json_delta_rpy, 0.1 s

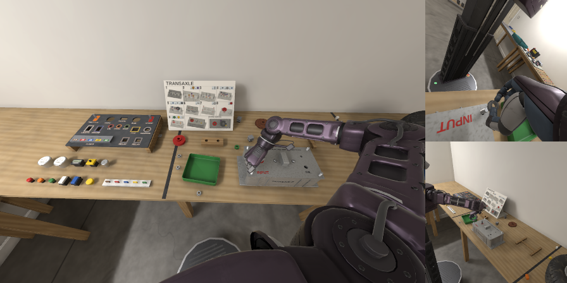R 341 -289 139, 0 0 -100, -39 92 0, 6, tips 15 25 90, 15 51 92, 5 37 54, -9 35 48, -18 35 44. Base. Head -20 50. Camera 122 -30 671, 60 -22 -77, -34 -94 0

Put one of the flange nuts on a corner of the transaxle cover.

{"arm": {"position": {"x": -0.4, "y": 0.3, "z": -1.4}, "grip": 0.00}}
